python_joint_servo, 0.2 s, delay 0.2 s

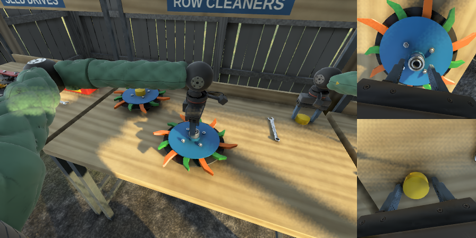R joints 98 44 -109 79 -82 77 34, 923 -356 21, 0 0 -100, 1 100 0, 70. L joints 89 45 -87 127 91 -92 -9, 598 113 103, 0 0 -100, -100 1 0, 54. Torso joints 598. Base. Camera 146 26 518, 74 25 -63, 31 -95 0
right.servo_j([1.708, 0.764, -1.910, 1.375, -1.429, 1.344, 0.585])
right.gripper.move(0.070)
left.servo_j([1.556, 0.792, -1.511, 2.215, 1.582, -1.613, -0.159])
left.gripper.move(0.054)
torso.move(0.598)
base.move(0.000, 0.000, 0.000)

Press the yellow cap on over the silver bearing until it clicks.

left.gripper.move(0.018)
